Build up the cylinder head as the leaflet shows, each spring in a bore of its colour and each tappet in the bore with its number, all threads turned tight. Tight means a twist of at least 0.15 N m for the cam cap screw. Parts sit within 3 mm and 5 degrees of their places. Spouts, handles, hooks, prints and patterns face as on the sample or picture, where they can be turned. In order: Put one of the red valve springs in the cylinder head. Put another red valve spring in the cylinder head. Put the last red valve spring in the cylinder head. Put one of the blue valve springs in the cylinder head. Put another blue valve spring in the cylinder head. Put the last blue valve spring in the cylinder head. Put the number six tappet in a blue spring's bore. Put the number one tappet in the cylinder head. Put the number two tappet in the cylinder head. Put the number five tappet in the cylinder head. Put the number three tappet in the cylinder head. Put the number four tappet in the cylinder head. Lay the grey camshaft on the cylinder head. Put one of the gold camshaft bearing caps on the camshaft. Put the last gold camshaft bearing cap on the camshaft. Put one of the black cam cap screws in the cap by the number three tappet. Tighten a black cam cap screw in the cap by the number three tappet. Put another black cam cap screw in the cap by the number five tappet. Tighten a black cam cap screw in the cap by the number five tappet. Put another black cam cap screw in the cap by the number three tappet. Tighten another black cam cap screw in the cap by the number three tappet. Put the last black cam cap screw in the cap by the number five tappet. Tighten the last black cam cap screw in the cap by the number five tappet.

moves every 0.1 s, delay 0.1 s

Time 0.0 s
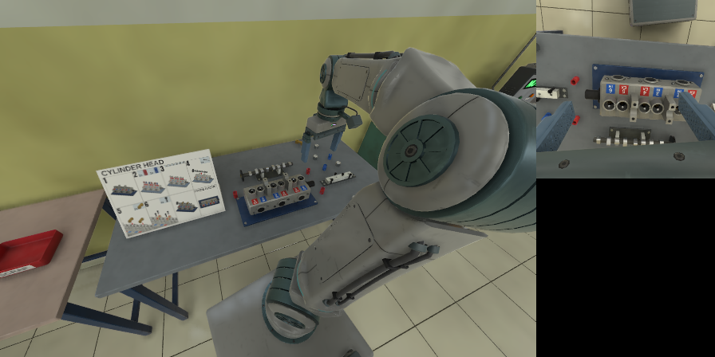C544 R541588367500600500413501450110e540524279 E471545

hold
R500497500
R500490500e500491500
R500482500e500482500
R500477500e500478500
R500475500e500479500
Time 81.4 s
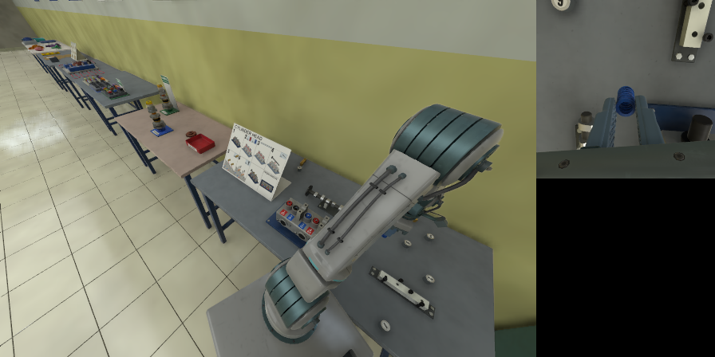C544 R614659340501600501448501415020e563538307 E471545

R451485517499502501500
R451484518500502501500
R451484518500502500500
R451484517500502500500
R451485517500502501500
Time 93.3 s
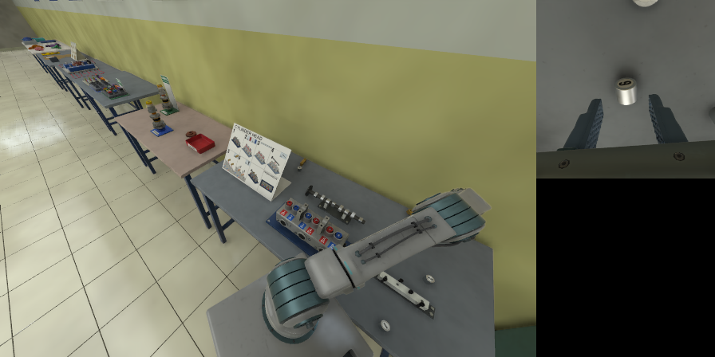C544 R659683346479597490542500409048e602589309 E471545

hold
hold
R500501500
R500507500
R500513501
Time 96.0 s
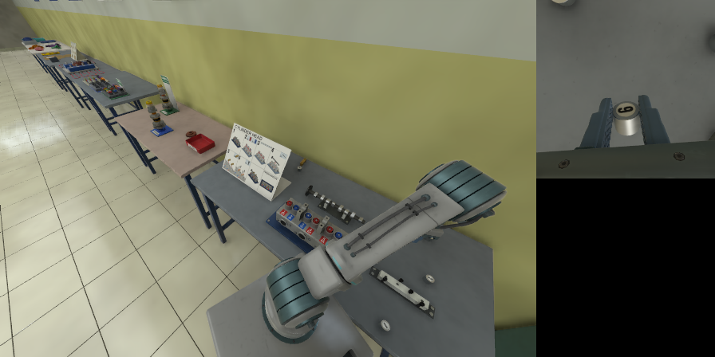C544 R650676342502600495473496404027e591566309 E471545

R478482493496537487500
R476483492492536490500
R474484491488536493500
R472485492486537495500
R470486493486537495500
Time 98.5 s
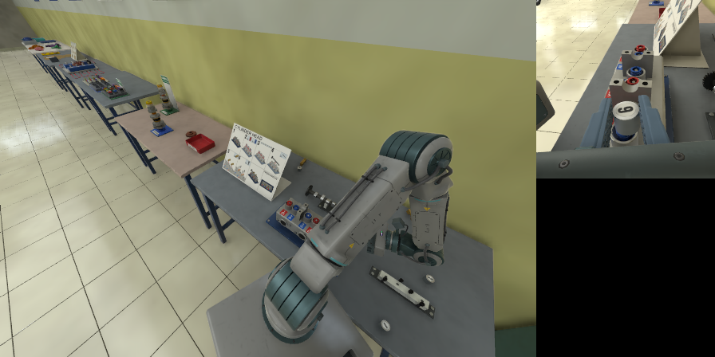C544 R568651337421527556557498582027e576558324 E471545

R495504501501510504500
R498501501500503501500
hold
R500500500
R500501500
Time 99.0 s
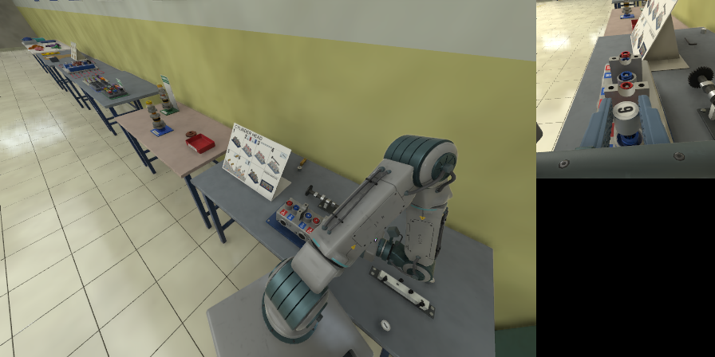C544 R567651338426524563565500576027e578559324 E471545

R500504500
R500508500
R500510500
R500510500
R499509500
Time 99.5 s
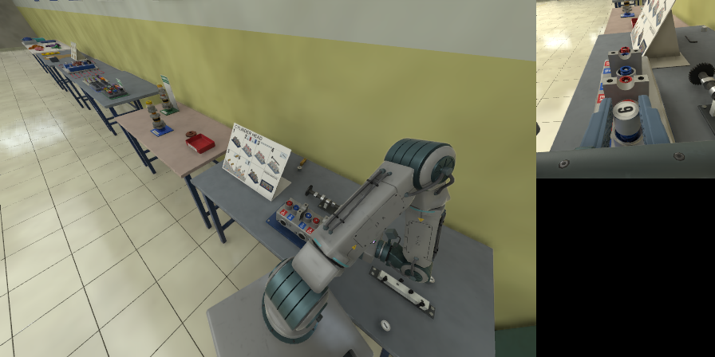C544 R567655338426523563565500576027e579562324 E471545

R499509499
R500510499
R499511500
R499506500
hold
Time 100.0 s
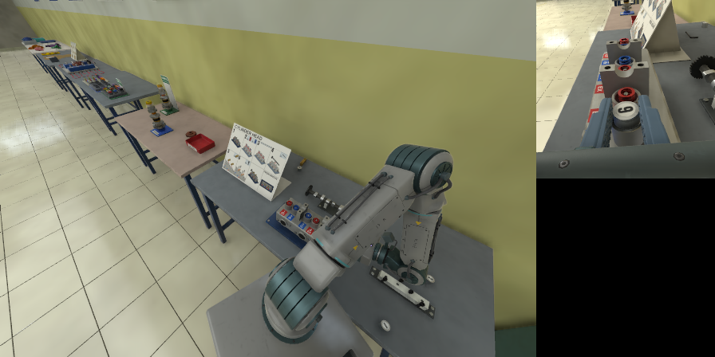C544 R567660338426523563565500576027e582566325 E471545

hold
R499501500500500500523
hold
hold
hold
hold
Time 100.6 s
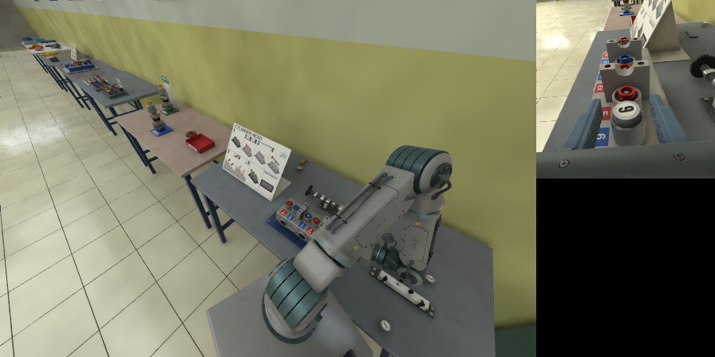C544 R567660338426523563565500576050e583567326 E471545

hold
R500490499499499498500
R501481497498497497500
R502482490495493493500
R505489482492489489500
R508496475491487486500
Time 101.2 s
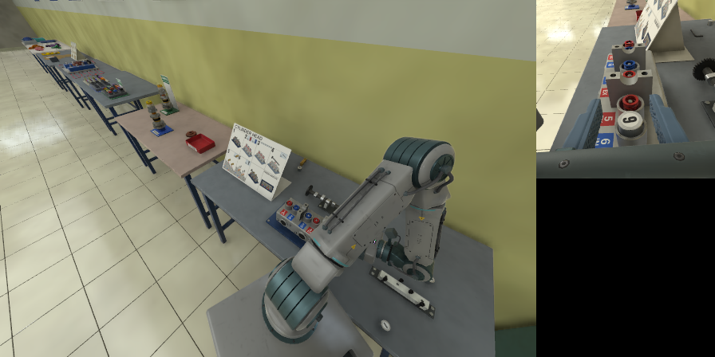C544 R567655336424530558561499579050e577559325 E471545

R510501470491487486500
R511505467491487486500
R512508466492487485500
R513509465493487484500
R514510463494487484500
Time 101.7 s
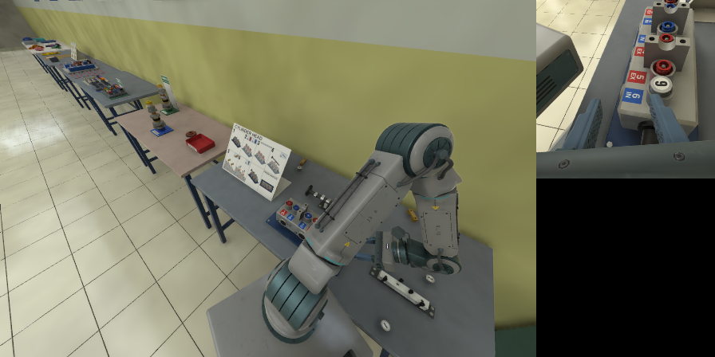C544 R574656318426560531538499593050e569550323 E471545

R515511462494486484500
R516512462495486484500e495496500
R516513463496487484500
R516513463497487484500
R516513463498487483500
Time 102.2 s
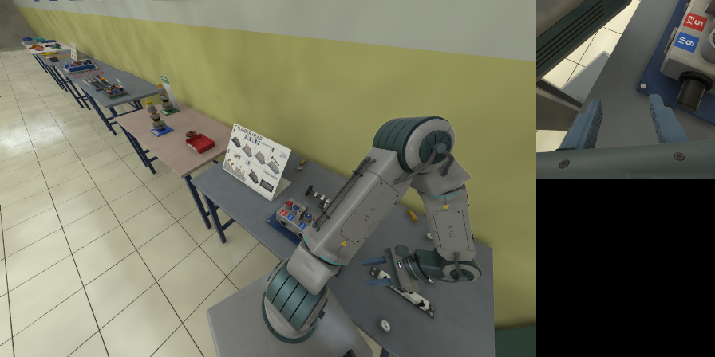C544 R581662300441580510516499599050e567548322 E471545

R516513465498487483500
R516514467499487483500
R516516469500487483500
R515517470501487483500
R514518473502487483500
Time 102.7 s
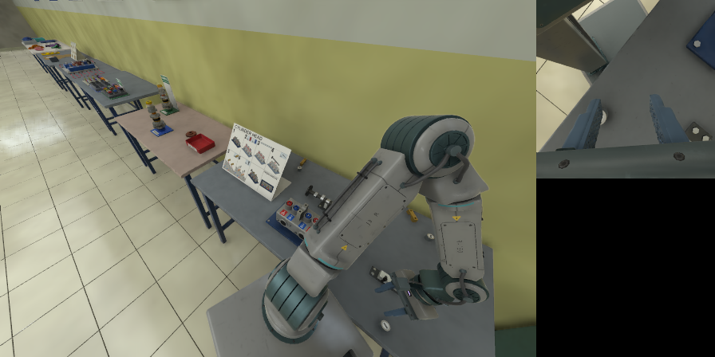C544 R591670280470595498489499599050e568543312 E471545

R513520477503487483500
R511522481503488484500
R508520488502490487500
R505516494501493491500
R502509498500496495500
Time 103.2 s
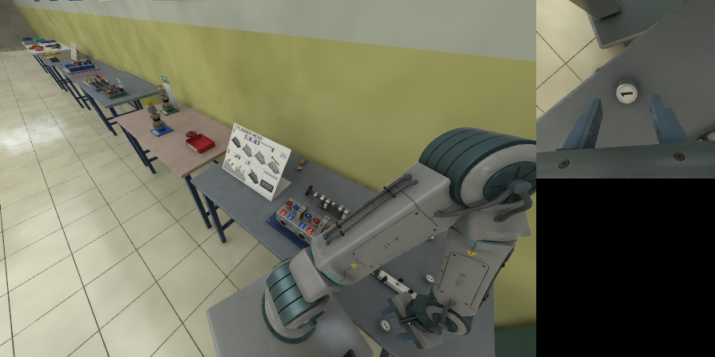C544 R597680270496600499470500595050e573541296 E471545

hold
hold
hold
R500509503501500500500
R499517505
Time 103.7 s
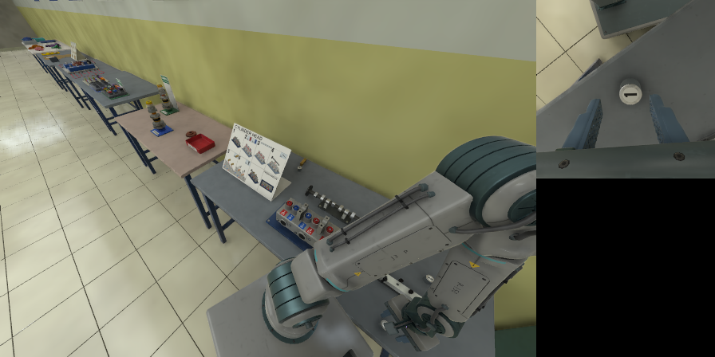C544 R597683270500600499466501594050e574541291 E471545

R499520503
R500517502
R500510501
hold
hold
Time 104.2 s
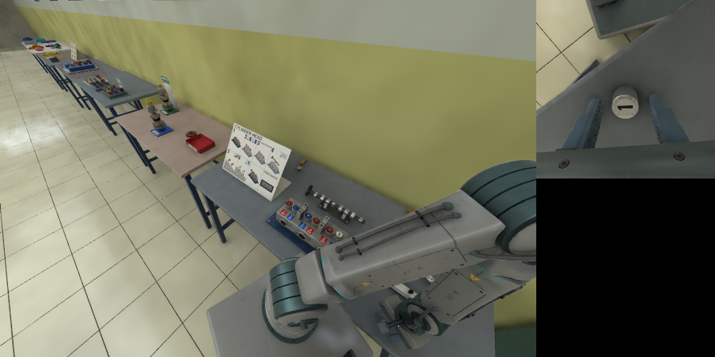C544 R597691271500600500466500594050e581546284 E471545

hold
R499500500500500500460
R499500500500500500460
R500500500500500500471
hold
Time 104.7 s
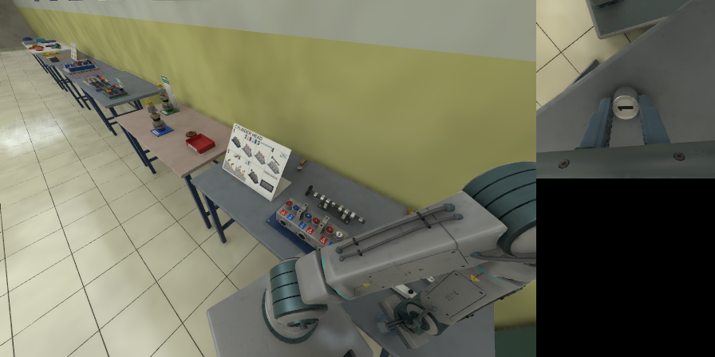C544 R597691271500600500466500594027e581546284 E471545

hold
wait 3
R500488500500499500500
R500475502500496500500
R498463507500490500500
R496456513500485500500
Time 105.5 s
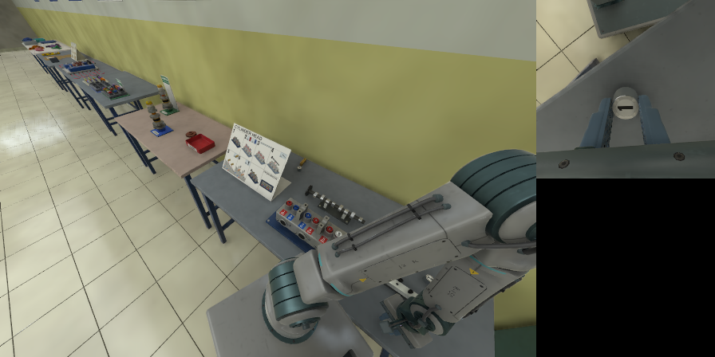C544 R597686272500600500464500593027e576543289 E471545

R494456522500483500500
R491460530500482500500
R490466537500482500500
R489472542500482500500
R488477546500483501500
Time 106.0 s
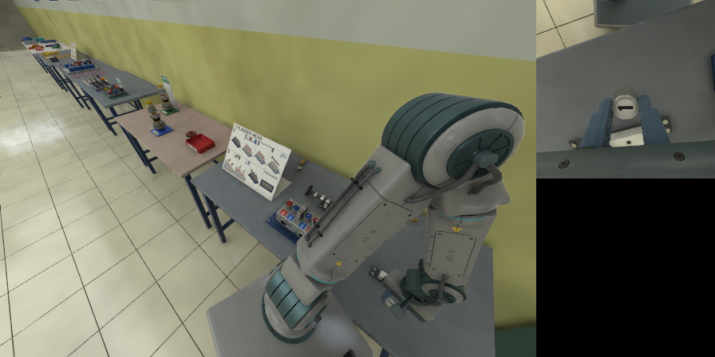C544 R594664284501600500437500578027e550529298 E471545

R487481548500484501500
R487484548500485500500
R485485548500485500500
R483485548500485500500
R481485547501484500500
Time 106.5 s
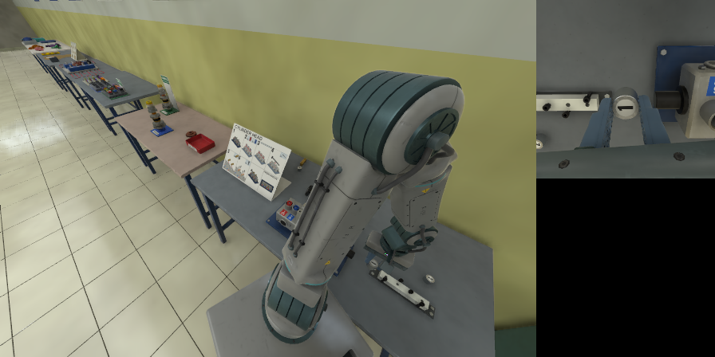C544 R586654310501600499417501556027e534525299 E471545

R478485545501484500500
R476485543500484500500
R473485542500484501500
R471485541501485501500
R469484539501485500500
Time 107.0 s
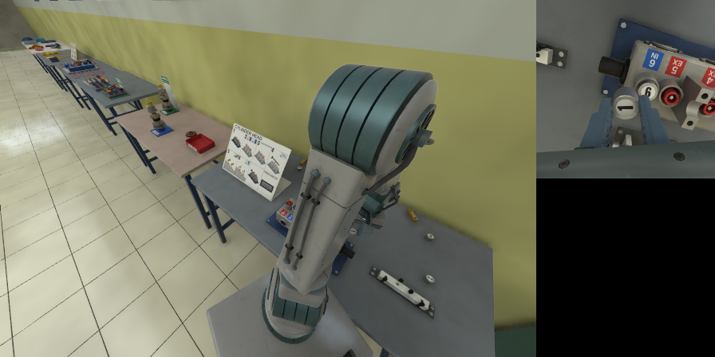C544 R574646334501600499404501529027e526523296 E471545

R466484537500484500500
R464485535500484500500
R462486533500485501500
R461486531500485501500
R460487531500484500500
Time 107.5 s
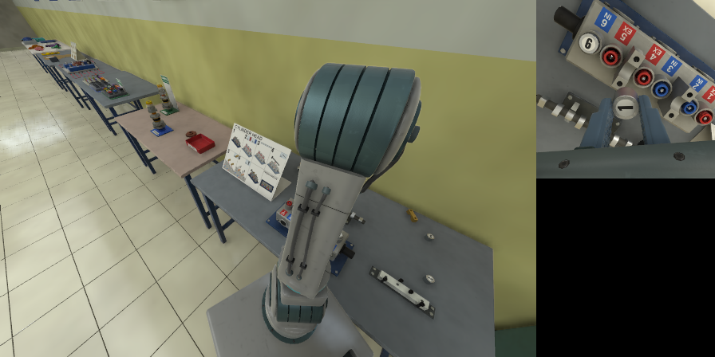C544 R555637353501600500400501501027e521522294 E471545

R459491530501483500500
R458498530500482501500
R460508529500479501500
R463520527500477500500
R472533520501478500500
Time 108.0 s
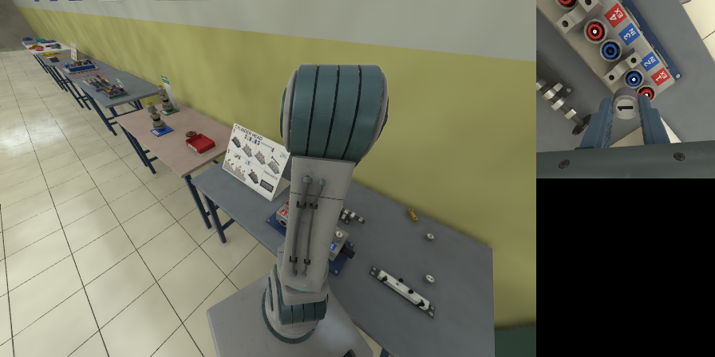C544 R533635369500600500405500468027e517524301 E471545

R481541513501480500500
R492537506500485500500
R498527502500490500500
R500514500
hold
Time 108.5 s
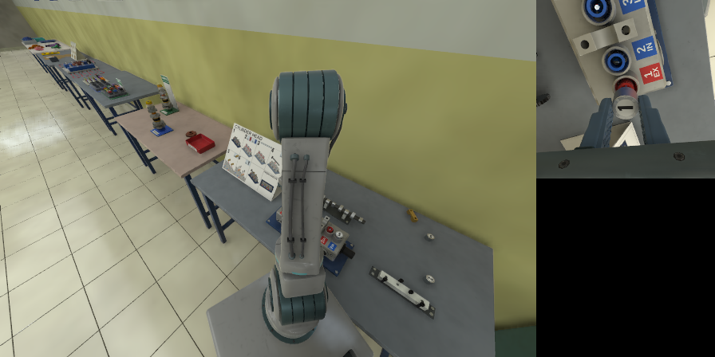C544 R523653375501600500421500439027e514529316 E471545

R500500500
R500500500
Re497500501
R500503499
R500507499500499500500
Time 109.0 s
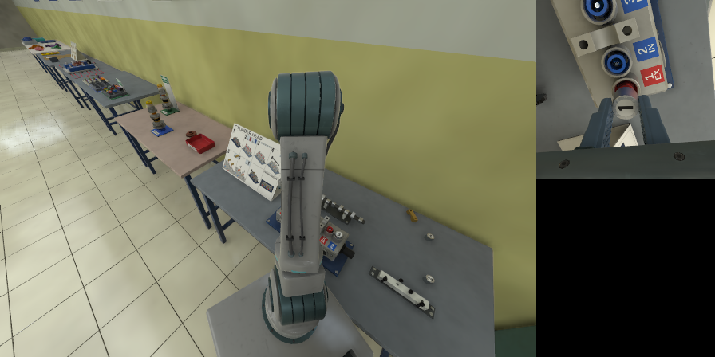C544 R523655376501600500421501439027e513530318 E471545

R500509500
R500508501
R500508500
R500509500
R500510500
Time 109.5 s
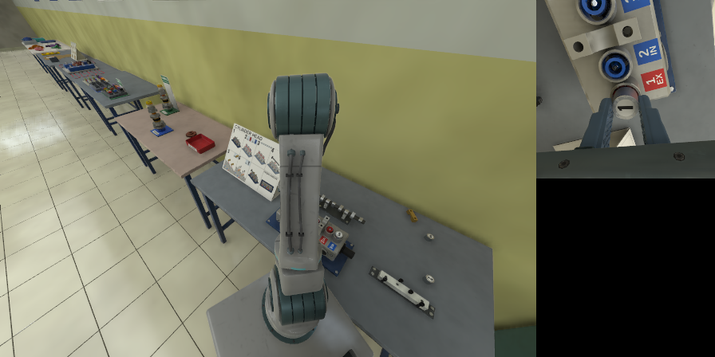C544 R523659376501600500422501438027e513531322 E471545

R500509500
R500506500
hold
hold
R500500500500500500523
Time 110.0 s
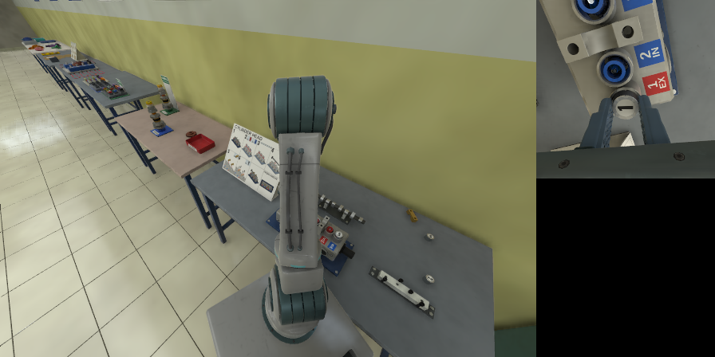C544 R523662376501600500422501438027e513532324 E471545

hold
hold
hold
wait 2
R500489500
R501476499
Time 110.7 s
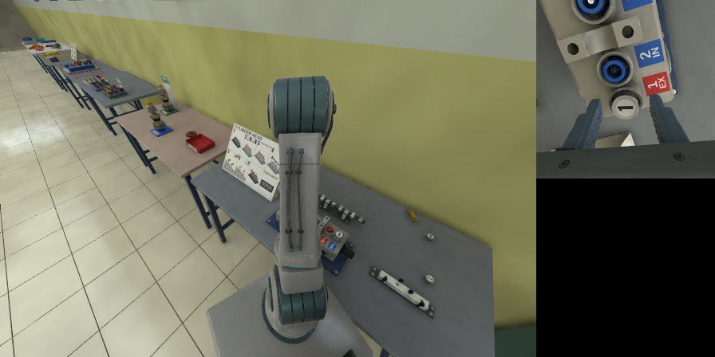C544 R523662375501600500422501438050e513532324 E471545

R507464496500499500500
R515459492500498500500
R527467486500497500500
R538479480
R543493477500498500500
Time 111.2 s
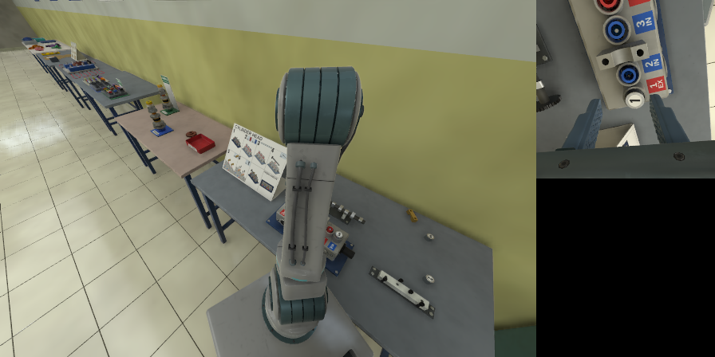C544 R532644371501600501424501436050e516526309 E471545

R545503476500498500500
R545510476499498500500
R545514477499498500500
R544516476500498500500
R544516476
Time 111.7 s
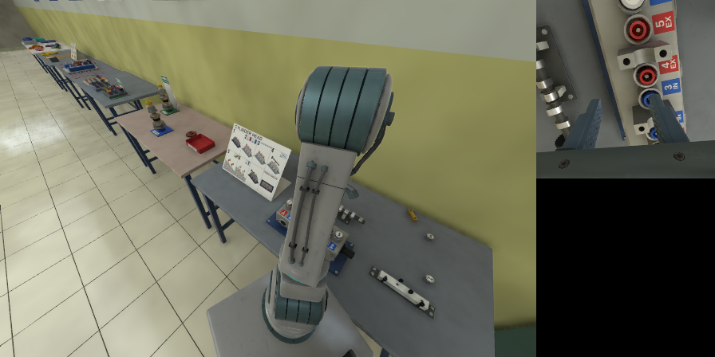C544 R559648357500600500426500432050e525526307 E471545

R544515476500499500500
R544516476499498500500
R544516477500498499500
R544516477500498499500
R544515476
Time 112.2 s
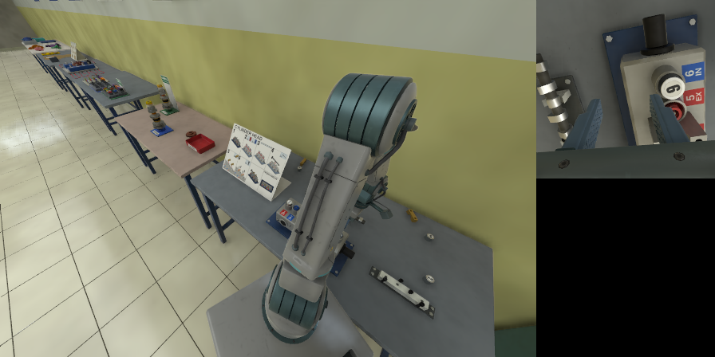C544 R580656346500600500428500431050e534529311 E471545

R544516476500499500500
R544516477500498500500
R544516476
R544515476500498499500
R544515476
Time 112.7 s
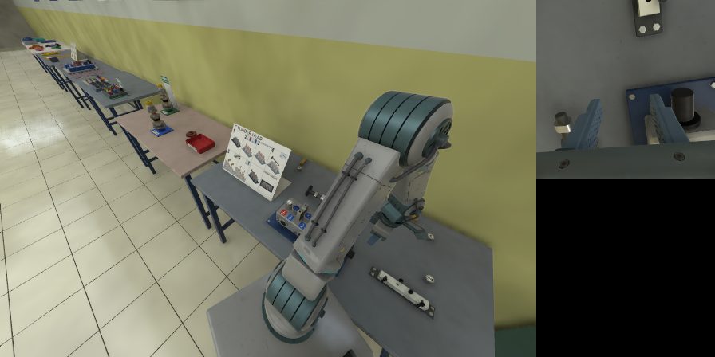C544 R604665333500600500430500428050e552535314 E471545

R544516477500499500500e533519500
R543516477500498500500
R544516477
R544515476500498499500
R544516476
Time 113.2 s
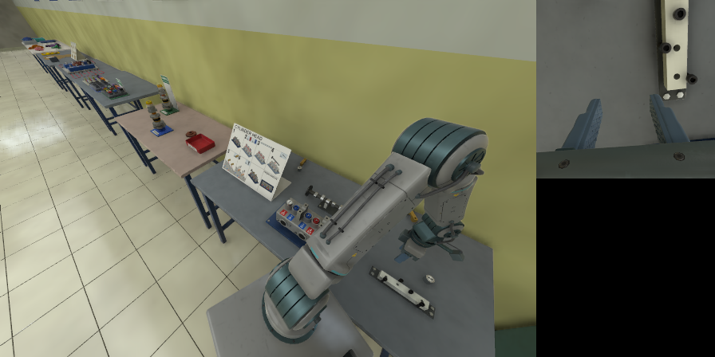C544 R630674320500600500433500426050e574548312 E471545

R544516476500499500500
R543515477500498500500
R541514478
R533512482500499499500
R524509487
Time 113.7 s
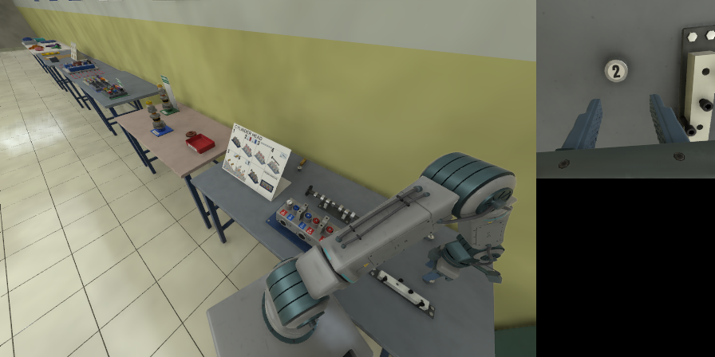C544 R651682309499600500435500424050e587559307 E471545

R513504493
hold
hold
hold
R499508501
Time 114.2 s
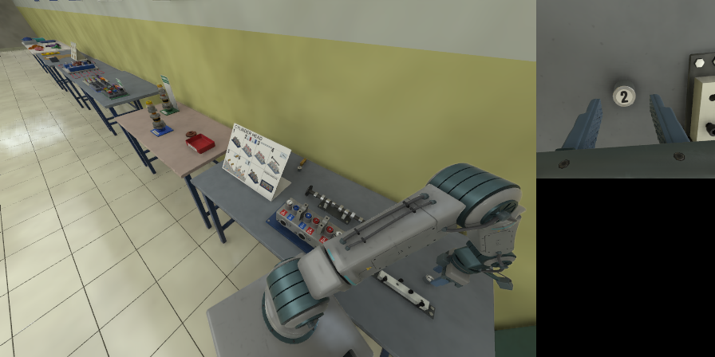C544 R656683306500600500435500424050e592564304 E471545

R499517502
R500520502
R500516501500499500500
R499509500
R500503500
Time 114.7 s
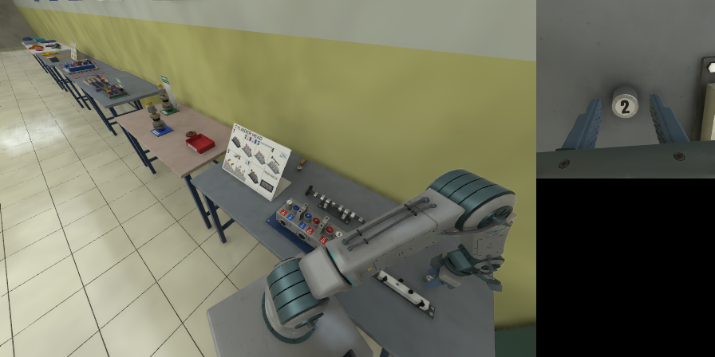C544 R655691307500600500435500424050e594568305 E471545

hold
hold
R500499500500500500460
R500499500500500500460
R500500500500500500465
hold
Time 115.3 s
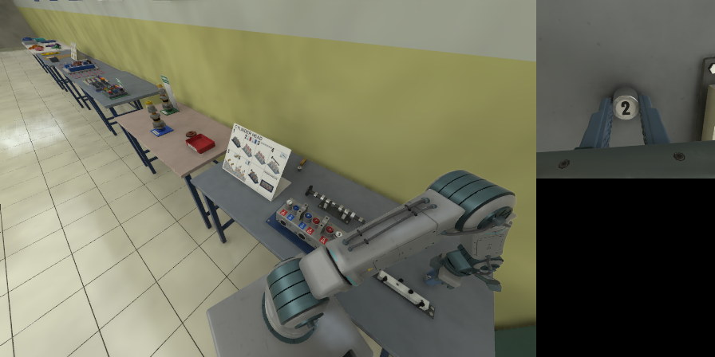C544 R656691307500600500435500424027e595569305 E471545

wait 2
R499488500
R497475502e488484503
R488463506e479473506
R477460512
R467463517
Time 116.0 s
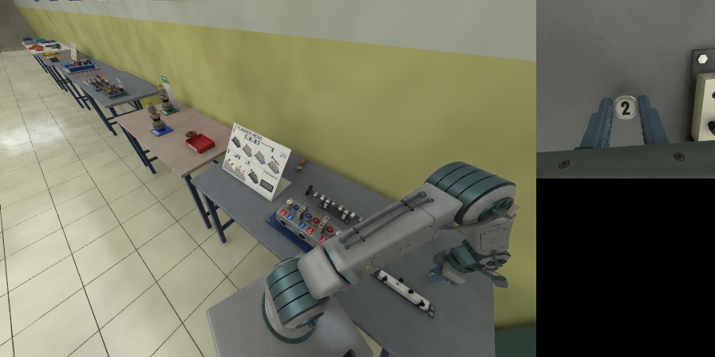C544 R653682308500600500436500424027e590562306 E471545

R460470520
R457476522
R455480522
R454483523
R453485524
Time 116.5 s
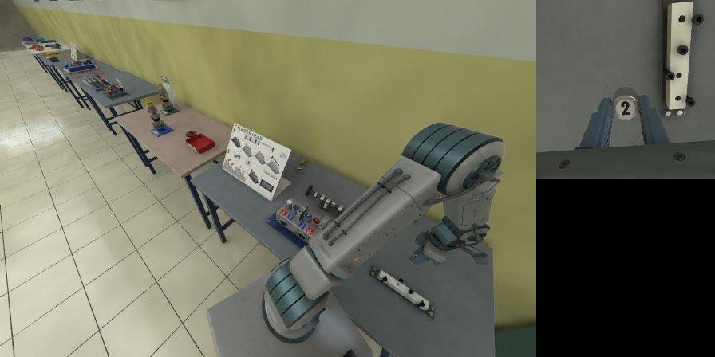C544 R632666318501600500435500424027e571545309 E471545

R453486524
R454486524
R454486524
R453486524
R453486524
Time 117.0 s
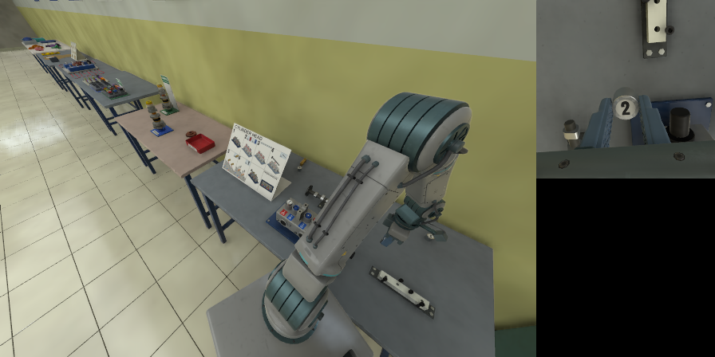C544 R607659331501600500436500424027e552534310 E471545

R453485523
R454485523
R454486524
R453486524
R453486524
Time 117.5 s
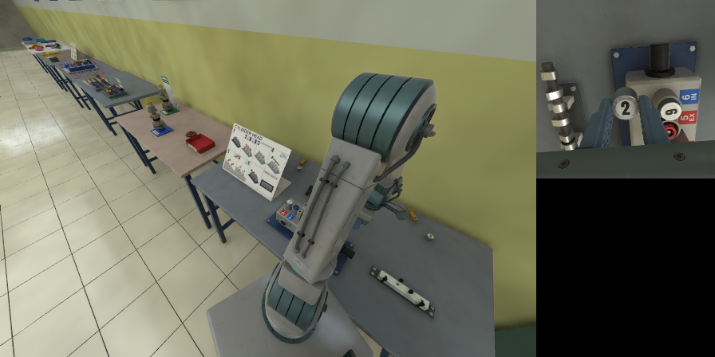C544 R582651344501600500435500424027e535527306 E471545

R453486524
R454486524
R454487524
R453489524
R452493525
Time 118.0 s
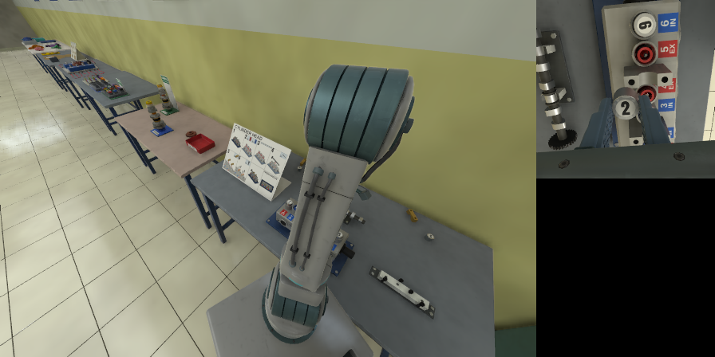C544 R554643357501600500435500424027e523524301 E471545

R453500524
R457513522
R464525519
R478529512
R491526505
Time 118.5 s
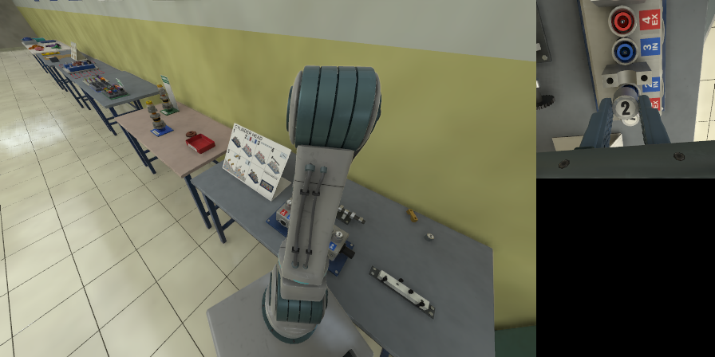C544 R532649369500600500436500424027e519527311 E471545

R498515500
hold
hold
hold
R501503500
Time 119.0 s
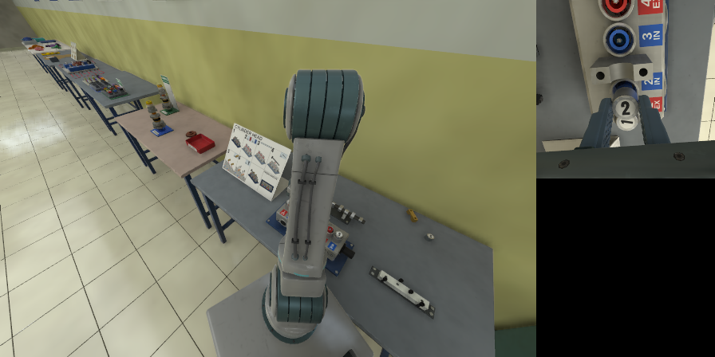C544 R530654369500600500435500424027e519528314 E471545

R501507500500501500500
R500508500
R500508500
R500509500
R500509500
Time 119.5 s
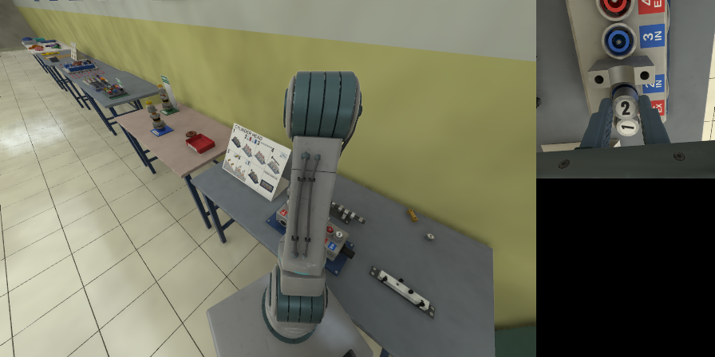C544 R530657369500600500435500424027e519529316 E471545

R500509500
R500509500
R500506500
R500502500
hold
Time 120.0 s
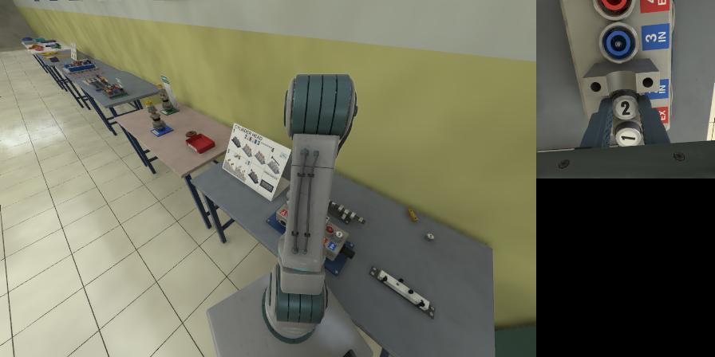C544 R531662369500600500435500424027e520531320 E471545

hold
R500500500500500500523
hold
hold
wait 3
R500489500500501500500
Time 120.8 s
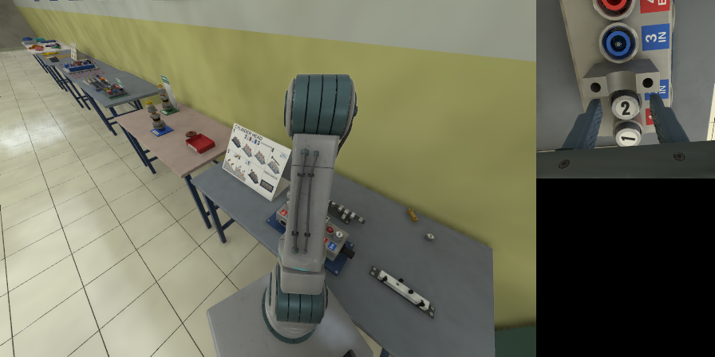C544 R531662369500600500435500424050e520531320 E471545

R502477500500503500500
R514469498501508501500
R528470496502513501500
R541480495502515501500
R548493494502515502500
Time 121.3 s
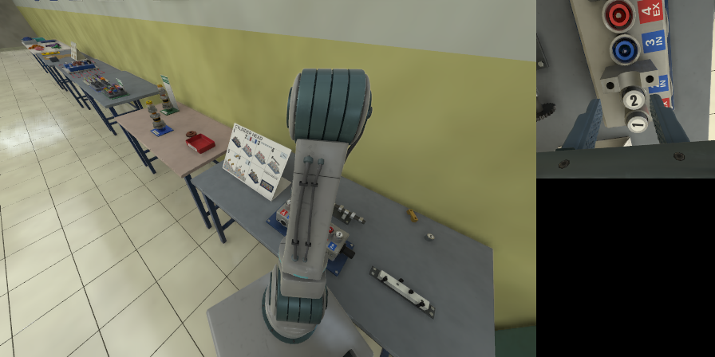C544 R537651369499600502427501432050e521527311 E471545

R551503493501514502500
R552508493501513501500
R551511493502512500500
R550512494502511500500
R550512493502511500500
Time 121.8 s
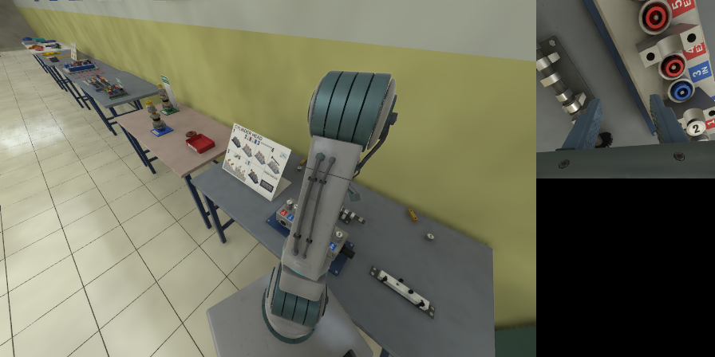C544 R563652365497600505412500453050e530529313 E471545

R551513493502511500500
R550513493501511500500
R550513493501511500500
R550512494502511500500e527516512
R550512493502511500500
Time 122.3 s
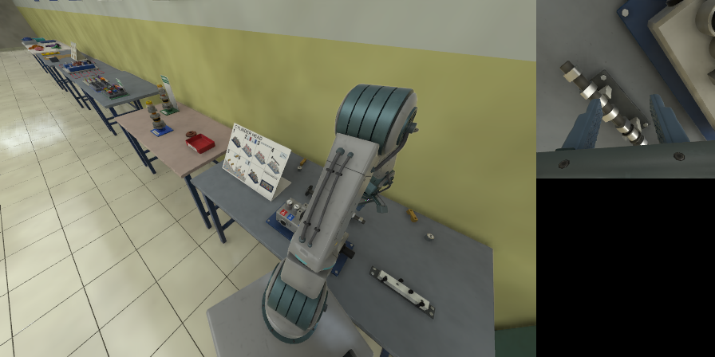C544 R593659361498600509404500474050e547537321 E471545

R550512493502511500500
R550513493502512500500
R551513493502512500500
R550512493502511500500
R550512493502511499500
